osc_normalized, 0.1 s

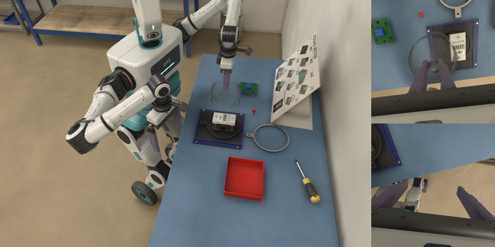R 340 -269 195, 0 1 -100, 0 -100 -1, 128. L 385 115 191, 1 -1 -100, 39 -92 1, 25. Base. Camera 831 -787 1057, -41 53 -75, 82 57 -5

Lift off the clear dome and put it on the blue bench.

[0.000, 0.000, 0.000, 0.000, 0.000, 0.000, -1.00, -0.057, 0.107, -0.068, 0.000, 0.000, 0.000, 1.00, 0.000, 0.000, 0.000]
